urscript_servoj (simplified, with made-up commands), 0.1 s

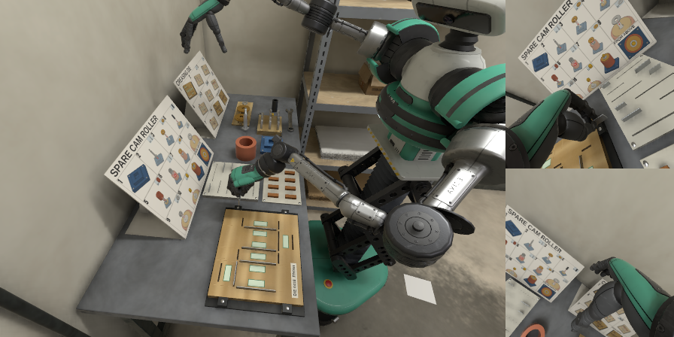R joints 106 24 -77 55 -107 82 -150, 655 -159 432, -3 1 -100, 100 0 -3, 96, tips 15 -12 123, 21 106 124, 4 106 125, -13 107 122, -28 104 102. L joints 56 43 -73 103 25 -64 61, 535 121 83, 10 3 -99, -99 9 -10, 0, tips 15 -40 124, 23 -52 125, 7 -53 125, -10 -43 56, -22 -42 50. Torso joints 363. Base. Camera 506 624 657, -1 -73 -68, -100 -1 3
right: servoj([1.8513, 0.4192, -1.3498, 0.9554, -1.8686, 1.4322, -2.6186])
right: rq_move(0)
right: set_thumb([0.015, -0.012, 0.123])
right: set_index([0.021, 0.106, 0.124])
right: set_middle([0.004, 0.106, 0.125])
right: set_ring([-0.013, 0.107, 0.122])
right: set_little([-0.028, 0.104, 0.102])
left: servoj([0.9706, 0.7477, -1.2807, 1.7959, 0.4407, -1.1241, 1.0663])
left: rq_move(255)
left: set_thumb([0.015, -0.040, 0.124])
left: set_index([0.023, -0.052, 0.125])
left: set_middle([0.007, -0.053, 0.125])
left: set_ring([-0.010, -0.043, 0.056])
left: set_little([-0.022, -0.042, 0.050])
set_torso([0.363])
set_base([0.000, 0.000, 0.0000])

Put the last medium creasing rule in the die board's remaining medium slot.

right: servoj([1.8493, 0.4212, -1.3506, 0.9596, -1.8698, 1.4309, -2.6162])
left: servoj([0.9113, 0.9334, -1.2734, 1.9742, 0.4303, -1.1099, 1.0915])
left: set_thumb([0.017, -0.056, 0.117])
left: set_index([0.021, -0.044, 0.122])
left: set_middle([0.006, -0.045, 0.121])
left: set_ring([-0.010, -0.044, 0.056])
set_torso([0.364])
set_base([0.000, 0.000, 0.0001])
